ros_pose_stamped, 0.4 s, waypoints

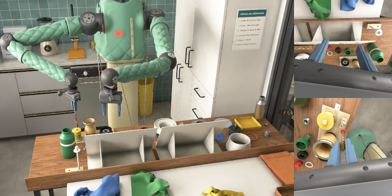R 452 -408 1020, 0 0 -100, -86 -50 0, 12. L 918 -211 1233, 0 0 -100, -27 -96 0, 64. Base. Camera 2303 -352 2081, -85 20 -48, 23 97 1
right_pose: {position: {x: 0.4516, y: -0.4085, z: 1.0204}, orientation: {x: 0.867, y: -0.499, z: 0.000, w: 0.000}}
right_gripper: {position: 0.0121}
left_pose: {position: {x: 0.9180, y: -0.2105, z: 1.2326}, orientation: {x: 0.991, y: -0.135, z: -0.002, w: 0.000}}
left_gripper: {position: 0.0643}
base: {forward: 0.0000, left: 0.0000, turn_left: 0.000}

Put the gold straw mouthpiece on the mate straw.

right_pose: {position: {x: 0.4514, y: -0.4086, z: 1.0029}, orientation: {x: 0.866, y: -0.499, z: 0.000, w: 0.000}}
right_gripper: {position: 0.0075}
left_pose: {position: {x: 0.9180, y: -0.2105, z: 1.2328}, orientation: {x: 0.991, y: -0.135, z: -0.002, w: 0.001}}
